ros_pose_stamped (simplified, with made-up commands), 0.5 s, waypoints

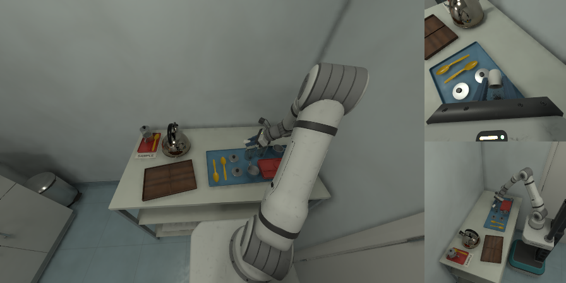R 557 -101 974, 34 57 -75, 86 -51 0, 32. Base. Camera 4 145 1571, 69 -4 -72, -6 -100 0
pose: {position: {x: 0.5571, y: -0.1005, z: 0.9740}, orientation: {x: -0.812, y: -0.463, z: -0.308, w: 0.174}}
gripper: {position: 0.0316}
base: {forward: 0.0000, left: 0.0000, turn_left: 0.000}

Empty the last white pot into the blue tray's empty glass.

pose: {position: {x: 0.5620, y: -0.0909, z: 0.9854}, orientation: {x: -0.857, y: -0.488, z: -0.144, w: 0.084}}
gripper: {position: 0.0292}
base: {forward: 0.0001, left: 0.0000, turn_left: 0.000}
